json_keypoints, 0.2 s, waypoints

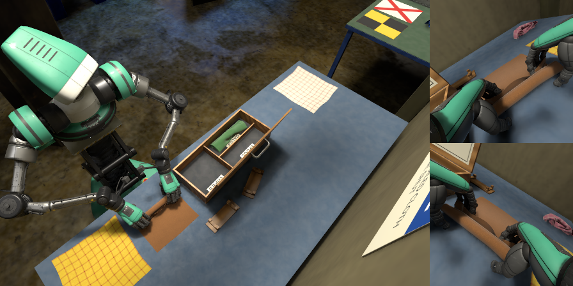R 523 -77 837, 3 23 -97, 98 17 7, 45, tips 15 17 125, 21 77 125, 4 77 125, -13 77 121, -27 79 109. L 524 57 837, 2 -22 -97, -98 18 -7, 45, tips 15 -17 124, 21 -77 126, 4 -76 125, -12 -77 121, -27 -79 109. Base. Camera 1047 -174 2069, -39 41 -82, 70 71 2
{"right": {"points": [519.3, -104.1, 954.0, 491.0, -82.5, 834.9, 554.9, -71.4, 839.4], "thumb": [15.2, 16.7, 124.5], "index": [21.1, 76.7, 125.3], "middle": [3.7, 76.7, 125.2], "ring": [-12.8, 77.4, 121.3], "little": [-27.4, 79.0, 109.2]}, "left": {"points": [521.2, 83.8, 953.7, 492.4, 62.4, 834.8, 555.8, 51.1, 838.9], "thumb": [15.3, -17.0, 124.4], "index": [21.1, -76.7, 125.5], "middle": [4.1, -76.4, 125.4], "ring": [-12.0, -77.3, 121.3], "little": [-27.4, -78.6, 109.1]}, "base": [0.0, 0.0, 0.000]}

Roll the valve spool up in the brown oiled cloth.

{"right": {"points": [519.6, -104.2, 951.7, 496.7, -81.8, 832.9, 550.1, -72.5, 836.8], "thumb": [15.2, 22.6, 124.5], "index": [21.1, 72.3, 125.3], "middle": [3.7, 72.5, 125.2], "ring": [-12.0, 73.1, 121.3], "little": [-27.4, 74.8, 109.2]}, "left": {"points": [521.5, 83.6, 951.6, 497.7, 61.5, 832.9, 551.6, 51.8, 836.5], "thumb": [15.3, -21.9, 124.4], "index": [21.1, -72.3, 125.5], "middle": [4.1, -72.1, 125.4], "ring": [-12.0, -73.0, 121.3], "little": [-27.4, -73.6, 109.0]}, "base": [0.0, -0.1, 0.000]}
